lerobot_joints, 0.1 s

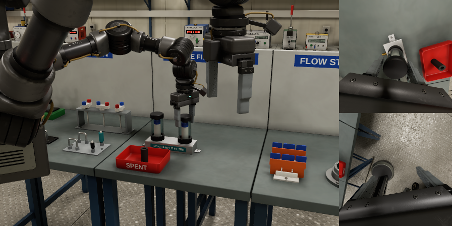R joints -22 147 30 91 -83 51 120, 467 -427 400, 0 0 -100, 0 -100 0, 110. L joints 105 12 -121 61 -73 26 68, 652 209 121, 0 0 -100, -94 -34 0, 63. Torso joints 756. Base. Camera 126 -1021 591, 33 89 -31, 93 -36 -2
{"right_j1.pos": -22.0, "right_j2.pos": 146.6, "right_j3.pos": 29.7, "right_j4.pos": 90.5, "right_j5.pos": -82.8, "right_j6.pos": 50.7, "right_j7.pos": 120.5, "right_grip.pos": 100, "left_j1.pos": 105.5, "left_j2.pos": 12.3, "left_j3.pos": -120.7, "left_j4.pos": 60.9, "left_j5.pos": -73.2, "left_j6.pos": 26.3, "left_j7.pos": 68.2, "left_grip.pos": 57, "t1.pos": 755.6, "forward.pos": 0.0, "left.pos": 0.0, "turn_left.pos": 0.0}

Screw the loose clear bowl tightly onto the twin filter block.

{"right_j1.pos": -22.0, "right_j2.pos": 146.6, "right_j3.pos": 29.7, "right_j4.pos": 90.6, "right_j5.pos": -82.7, "right_j6.pos": 50.6, "right_j7.pos": 120.5, "right_grip.pos": 100, "left_j1.pos": 105.1, "left_j2.pos": 12.3, "left_j3.pos": -120.0, "left_j4.pos": 60.5, "left_j5.pos": -73.8, "left_j6.pos": 25.9, "left_j7.pos": 99.7, "left_grip.pos": 57, "t1.pos": 755.9, "forward.pos": 0.1, "left.pos": 0.0, "turn_left.pos": 0.0}
